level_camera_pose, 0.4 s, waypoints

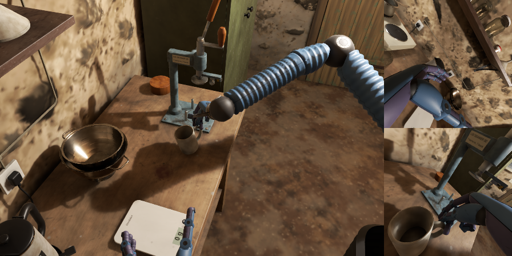R 30 889 979, -25 96 11, -10 -14 98, 0, tips 19 44 143, 26 52 145, 4 23 126, -9 32 66. L -60 581 345, -26 -7 96, 92 -33 23, 116, tips 15 27 139, 23 -111 142, 6 -111 142, -11 -111 137. Camera 1864, 0 68 74, 100 -1 0
R507722495475596511490486598000t500500500i500500500m500500500r500500500 L485645336474493596592467523116t500500500i500500500m500500500r500500500

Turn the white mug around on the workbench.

R511726495458591509493487599000t496500499i496489496m502519515r500500501
